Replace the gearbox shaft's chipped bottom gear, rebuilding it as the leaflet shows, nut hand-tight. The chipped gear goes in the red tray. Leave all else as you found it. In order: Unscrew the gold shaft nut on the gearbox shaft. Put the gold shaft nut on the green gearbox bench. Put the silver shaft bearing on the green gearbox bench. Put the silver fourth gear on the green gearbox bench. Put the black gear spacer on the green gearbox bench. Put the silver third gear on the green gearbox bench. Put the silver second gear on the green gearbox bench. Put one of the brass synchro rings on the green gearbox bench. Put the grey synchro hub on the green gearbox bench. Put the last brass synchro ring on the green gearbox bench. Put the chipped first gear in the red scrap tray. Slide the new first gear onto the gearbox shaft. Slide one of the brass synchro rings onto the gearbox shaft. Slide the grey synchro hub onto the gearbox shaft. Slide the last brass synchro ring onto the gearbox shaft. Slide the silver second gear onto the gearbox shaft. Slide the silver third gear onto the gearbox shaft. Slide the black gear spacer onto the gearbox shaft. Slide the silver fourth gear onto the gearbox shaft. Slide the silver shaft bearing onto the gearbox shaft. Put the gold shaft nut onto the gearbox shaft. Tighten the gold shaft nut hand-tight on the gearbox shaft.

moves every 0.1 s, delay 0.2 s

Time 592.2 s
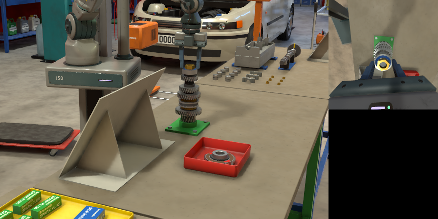C517 R525595678500600500600500496049e451498706

R500500500500470499500
R500500501500484500500
R500500500500495500500
R500500500
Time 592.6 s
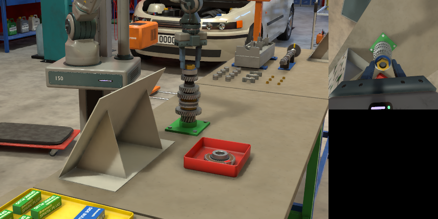C517 R525595678500600500591500542049e450499703

R500500500500500500460
R500499500500500500460
R500500500500500500460
R500500501500500500490
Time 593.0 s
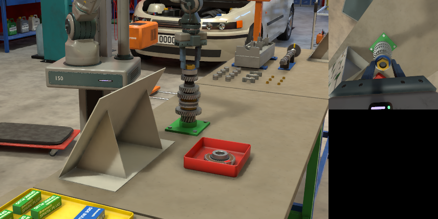C517 R525595678500600500591500542031e450499703

R500500501500502500490
R500500501500512500490
R500500501500524500500
R500500500500538501500
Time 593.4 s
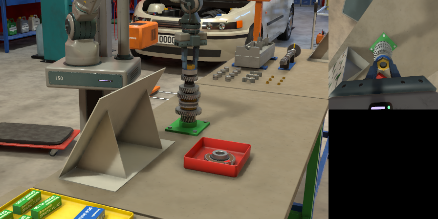C517 R525595678500600500593500536031e450499704

R500500500500549501500
R500500500500553501500
R500500500500554501500
R500500500501555502500
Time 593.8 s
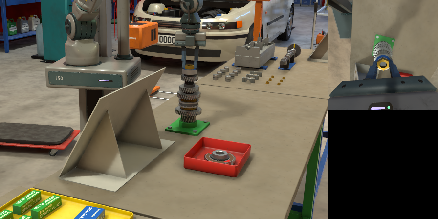C517 R525595678501600499598499480031e452497707

R500500500501555502500
R500500500501554502500
R500500501501554502500
R500500501501555502500
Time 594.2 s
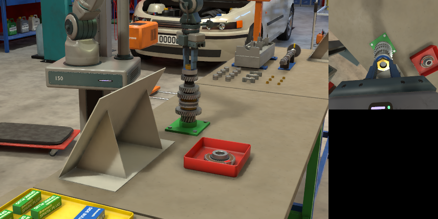C517 R525595678501600499543499410031e456495714

R500500501501555502500
R500500501501554502500
R500500500501554502500
R500500500502555501500
